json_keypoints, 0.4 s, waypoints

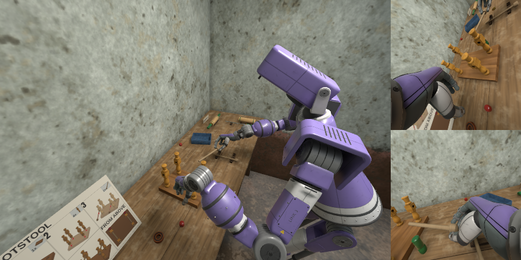R 510 -182 881, 30 68 -67, 94 -34 8, 16, tips 15 29 124, 23 62 126, 6 60 125, -10 43 55. L 494 312 953, 21 23 -95, -74 68 0, 41, tips 15 -19 124, 23 -75 125, 7 -75 125, -10 -40 66. Base. Camera 191 734 1583, 41 -77 -50, -89 -45 -4
{"right": {"points": [473.1, -263.3, 961.5, 492.6, -175.6, 879.8, 526.5, -188.0, 882.7], "thumb": [15.0, 29.4, 124.0], "index": [23.3, 61.9, 125.6], "middle": [5.6, 59.5, 125.5], "ring": [-9.9, 42.8, 55.3]}, "left": {"points": [468.8, 284.5, 1067.0, 471.7, 332.7, 953.0, 516.6, 291.3, 953.0], "thumb": [15.3, -18.8, 124.2], "index": [23.5, -74.7, 125.3], "middle": [6.5, -75.0, 125.2], "ring": [-9.8, -40.3, 66.2]}, "base": [0.0, 0.0, 0.000]}

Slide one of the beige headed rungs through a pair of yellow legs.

{"right": {"points": [482.3, -253.0, 967.6, 488.6, -163.9, 886.7, 509.8, -165.9, 889.0], "thumb": [17.3, 51.4, 117.1], "index": [21.5, 49.6, 121.5], "middle": [5.3, 48.2, 120.4]}, "left": {"points": [468.5, 285.1, 1068.2, 471.4, 333.3, 954.1, 516.6, 291.7, 954.2], "thumb": [15.4, -18.5, 124.3], "index": [23.5, -74.1, 125.3], "middle": [6.5, -74.1, 124.9], "ring": [-9.7, -40.3, 66.3]}, "base": [0.6, 0.2, 0.000]}
